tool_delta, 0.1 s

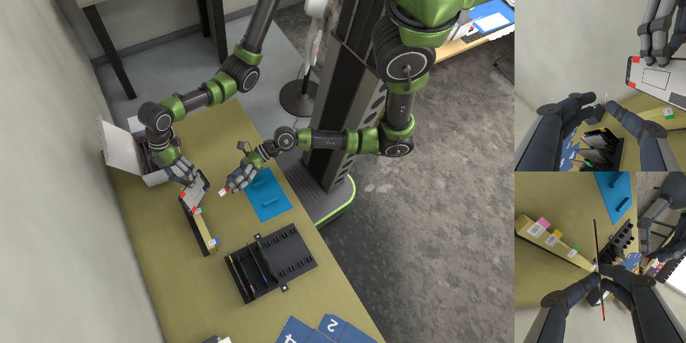R -216 973 463, 56 68 -48, 78 -62 3, 0, tips 0 -8 144, 12 6 146, -12 6 146. L -81 957 441, -58 -9 -81, -59 72 35, 13, tips 0 16 145, 12 -14 146, -12 -14 146. Base. Camera 1963, 0 89 46, 100 0 0

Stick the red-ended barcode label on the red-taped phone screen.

R491511513500500500500t500517491i500485492m500483491 L510492497505494488509t500505500i500496500m500495500 B500500500
